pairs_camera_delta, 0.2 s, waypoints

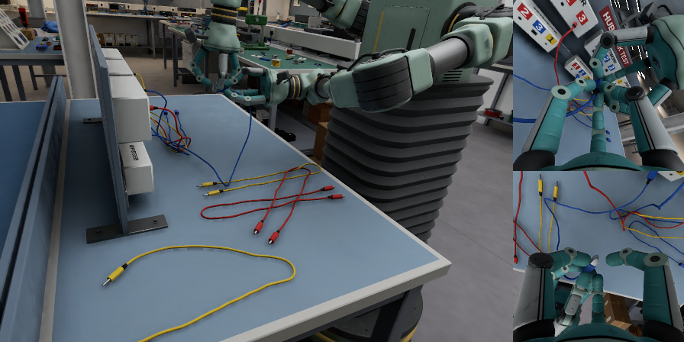R -102 -207 808, -17 89 42, -30 -45 84, 31, tips 0 -21 132, 18 10 133, -25 13 135. L -69 -205 809, -97 8 -22, 3 -90 -44, 7, tips 0 9 146, 12 -6 147, -10 -6 146. Base. Camera 384, 8 -89 -46

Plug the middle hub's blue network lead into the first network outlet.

R: position x=-8 y=-32 z=+5 rotation rx=-0.1 ry=+0.0 rz=+0.1 grip=-3 thumb thumb_x=+0 thumb_y=-1 thumb_z=+0 index index_x=+0 index_y=+0 index_z=-1 middle middle_x=+4 middle_y=-3 middle_z=-1 | L: position x=+0 y=+0 z=+0 rotation rx=+0.3 ry=-0.4 rz=-0.7 grip=-7 thumb thumb_x=+0 thumb_y=-9 thumb_z=-4 index index_x=-14 index_y=+8 index_z=-8 middle middle_x=+12 middle_y=+7 middle_z=-7 | base forward=+0 left=+0 turn_left=+0.0
